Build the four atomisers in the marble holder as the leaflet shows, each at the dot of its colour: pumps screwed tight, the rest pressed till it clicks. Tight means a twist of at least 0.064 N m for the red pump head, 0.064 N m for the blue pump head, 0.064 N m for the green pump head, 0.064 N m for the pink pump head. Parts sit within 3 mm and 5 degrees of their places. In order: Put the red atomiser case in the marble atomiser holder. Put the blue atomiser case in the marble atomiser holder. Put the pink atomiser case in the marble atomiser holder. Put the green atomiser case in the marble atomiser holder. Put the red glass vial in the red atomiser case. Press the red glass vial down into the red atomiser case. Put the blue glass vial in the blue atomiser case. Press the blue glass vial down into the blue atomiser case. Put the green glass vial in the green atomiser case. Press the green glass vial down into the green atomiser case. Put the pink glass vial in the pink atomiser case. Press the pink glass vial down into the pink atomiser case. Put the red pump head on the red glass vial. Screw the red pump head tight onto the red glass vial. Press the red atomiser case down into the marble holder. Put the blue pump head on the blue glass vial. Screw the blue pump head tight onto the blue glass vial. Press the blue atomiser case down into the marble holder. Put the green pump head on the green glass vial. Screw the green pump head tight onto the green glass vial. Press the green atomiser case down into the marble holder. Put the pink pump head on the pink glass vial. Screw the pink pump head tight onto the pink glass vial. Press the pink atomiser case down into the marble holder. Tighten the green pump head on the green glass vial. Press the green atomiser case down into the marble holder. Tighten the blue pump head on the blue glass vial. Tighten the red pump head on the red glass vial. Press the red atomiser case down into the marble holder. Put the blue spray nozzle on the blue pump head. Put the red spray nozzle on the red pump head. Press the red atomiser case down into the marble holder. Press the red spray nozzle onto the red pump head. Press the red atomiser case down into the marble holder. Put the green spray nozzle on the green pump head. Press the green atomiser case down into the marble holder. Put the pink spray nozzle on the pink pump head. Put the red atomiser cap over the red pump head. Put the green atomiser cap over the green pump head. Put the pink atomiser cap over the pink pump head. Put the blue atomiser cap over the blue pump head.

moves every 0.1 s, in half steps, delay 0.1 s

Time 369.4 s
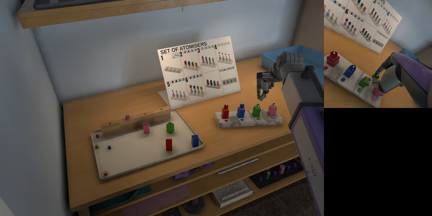C534 R598632458500600500498500600000t515534622i516562622m507533570r493529564l483531556e599586406

R499528498
R499520498
R501510498501500498500
R500502500
hold
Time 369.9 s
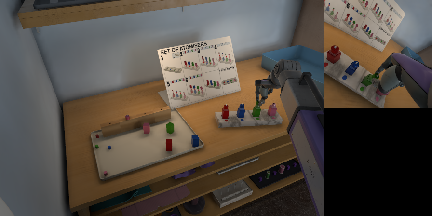C534 R598639458500600500498500600000t515534622i516562622m507533570r492529564l483531556e599592406

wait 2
R501500498
hold
R500502500
R500504500
R500506500
